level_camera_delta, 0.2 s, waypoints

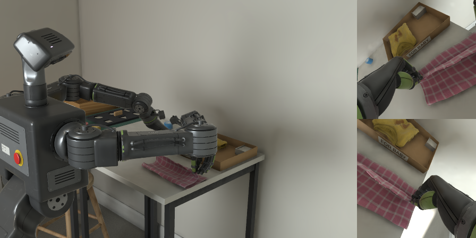R 79 705 1548, -19 98 -8, 70 20 69, 0, tips 14 37 125, 19 50 125, 3 48 125, -13 47 122, -28 49 109. L -64 698 1703, -10 98 -15, -75 -18 -64, 0, tips 14 -45 123, 24 -47 125, 3 -48 125, -12 -47 122, -27 -49 110. Base. Camera 753, 1 31 95, 100 -2 0

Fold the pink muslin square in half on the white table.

R496494496499501501500t504527489i500487495m501494497r500501500l500500500 L490490490499501500500t503483491i496511495m501506497r500499500l500500500 B499499500
